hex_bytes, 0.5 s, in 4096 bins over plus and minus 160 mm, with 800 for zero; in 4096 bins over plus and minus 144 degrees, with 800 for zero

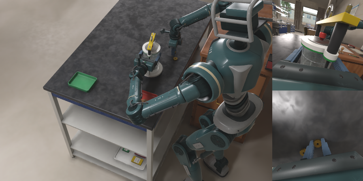R 201 1402 1523, 1 100 0, 33 -1 95, 24. L 56 1267 1374, 42 -1 91, 91 0 -42, 89. Base. Camera 1415, -2 76 65, 100 3 0

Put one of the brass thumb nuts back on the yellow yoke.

8007F86FF8007FF7EADEE7FA80180580080080045D800800800
